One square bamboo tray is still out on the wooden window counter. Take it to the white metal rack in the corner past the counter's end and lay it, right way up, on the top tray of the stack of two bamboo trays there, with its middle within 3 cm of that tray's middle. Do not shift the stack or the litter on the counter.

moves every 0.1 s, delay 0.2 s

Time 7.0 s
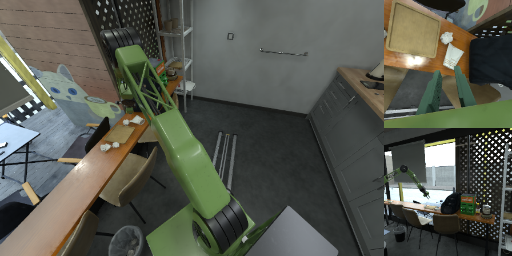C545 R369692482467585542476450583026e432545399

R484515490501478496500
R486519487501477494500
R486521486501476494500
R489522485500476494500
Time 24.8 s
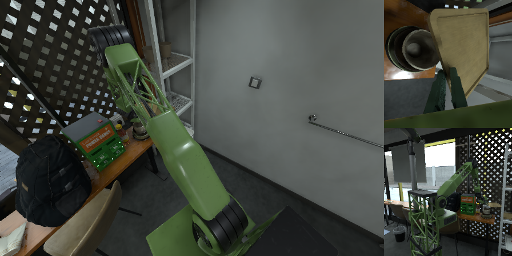C545 R396695474506576565506435576011e425544393

R506514551502515500500
R510518549501514500500
R512520547501514500500
R516522543502514500500
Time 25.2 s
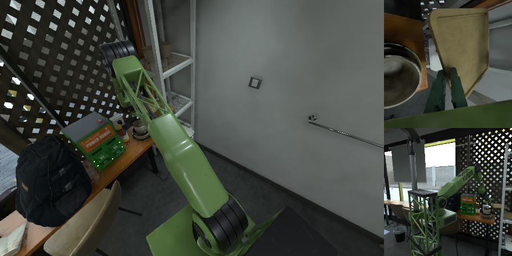C545 R395700495520576562523435572011e424559402

R518524538502512499500
R518522530502510499500
R517520523501508499500
R514515515501506500500
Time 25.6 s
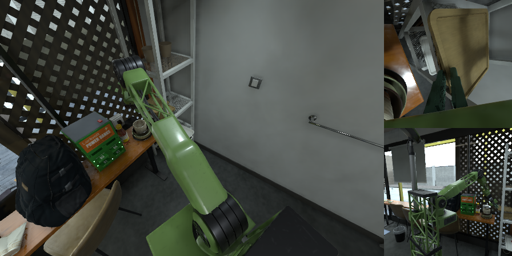C545 R401710514532576557537435566011e426577413

R510511511501504500500
R506505505
R502501502501501499500
hold
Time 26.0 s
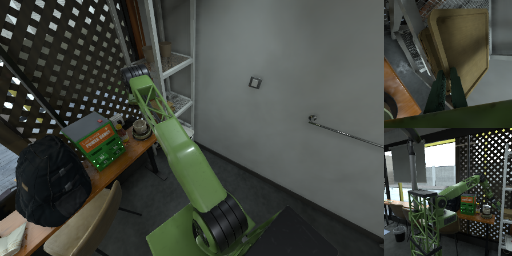C545 R406717521537576554544435562011e428587418

hold
R501503499501500499500
R501506497
R500511496501499499500
